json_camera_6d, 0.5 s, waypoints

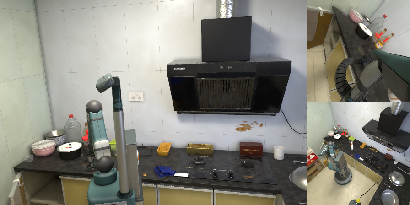R -470 481 1975, 5 97 24, -40 -20 90, 96, tips 17 -22 119, 21 107 124, 4 106 126. Base. Camera 1041, -5 -97 -23
{"arm": {"position": [-0.470, 0.481, 1.975], "rotation": [-0.916, 0.135, -0.377, -0.398, -0.198, 0.896], "gripper": 0.096, "thumb": [0.017, -0.022, 0.119], "index": [0.021, 0.107, 0.124], "middle": [0.004, 0.106, 0.126]}, "base": [0.000, 0.000, 0.000]}

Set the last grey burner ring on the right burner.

{"arm": {"position": [-0.470, 0.481, 1.975], "rotation": [-0.917, 0.136, -0.375, -0.396, -0.198, 0.896], "gripper": 0.096, "thumb": [0.013, -0.004, 0.123], "index": [0.020, 0.079, 0.129], "middle": [0.005, 0.090, 0.127]}, "base": [-0.066, -0.006, 0.190]}
